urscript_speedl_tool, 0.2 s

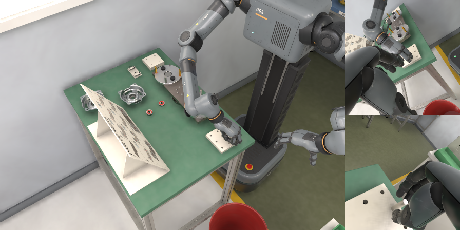R 222 1077 722, 6 100 -4, 87 -7 -50, 23, tips 17 27 123, 25 67 125, 6 67 124, -13 40 67. L 405 882 536, 0 100 0, 68 0 -73, 96, tips 17 13 122, 29 -106 123, 6 -107 125, -18 -107 121. Base. Camera 1124, -2 78 62, 100 3 0

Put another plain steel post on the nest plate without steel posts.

speedl(in_tool([0.000, -0.003, -0.004, 0.00, 0.00, 0.00]), a=5) # right
rq_move(217) # right
set_thumb([0.000, 0.010, 0.000]) # right
set_index([0.000, -0.012, 0.000]) # right
set_middle([0.000, -0.010, 0.000]) # right
set_ring([0.000, 0.000, 0.000]) # right
speedl(in_tool([0.000, 0.000, 0.000, 0.00, 0.00, 0.00]), a=5) # left
rq_move(0) # left
set_thumb([0.000, 0.000, 0.000]) # left
set_index([0.000, 0.000, 0.000]) # left
set_middle([0.000, 0.000, 0.000]) # left
set_ring([0.000, 0.000, 0.000]) # left
set_base([0.000, 0.000, 0.00])
